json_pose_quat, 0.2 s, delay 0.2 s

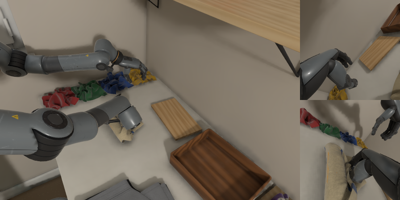R 575 129 31, -4 22 -97, 37 91 19, 1, tips 17 41 122, 24 57 124, 6 59 124, -13 56 121. L 680 259 175, 22 7 -97, -97 14 -21, 49, tips 17 -14 123, 27 -79 124, 6 -80 124, -16 -80 121. Camera 405 -538 740, 31 70 -64, 92 -38 3
{"right": {"position": [0.575, 0.129, 0.031], "rotation": [0.039, -0.184, -0.976, -0.106], "gripper": 0.001, "thumb": [0.017, 0.041, 0.122], "index": [0.024, 0.057, 0.124], "middle": [0.006, 0.059, 0.124], "ring": [-0.013, 0.056, 0.121]}, "left": {"position": [0.680, 0.259, 0.175], "rotation": [0.105, -0.654, 0.748, -0.048], "gripper": 0.049, "thumb": [0.017, -0.014, 0.123], "index": [0.027, -0.079, 0.124], "middle": [0.006, -0.080, 0.124], "ring": [-0.016, -0.080, 0.121]}}

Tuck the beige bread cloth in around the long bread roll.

{"right": {"gripper": 0.016, "thumb": [0.017, 0.030, 0.124], "index": [0.025, 0.063, 0.125], "middle": [0.006, 0.063, 0.125], "ring": [-0.014, 0.063, 0.121]}}
